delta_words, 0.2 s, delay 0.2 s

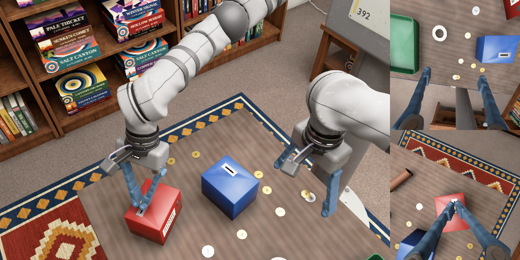R -139 675 373, -12 95 -28, -92 0 39, 0. L 209 631 380, 0 100 0, -55 0 84, 124. Camera 790, -2 76 65, 100 3 0

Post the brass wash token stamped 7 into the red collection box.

R down 10 near 1 tipaway 0 close 1 L right 0
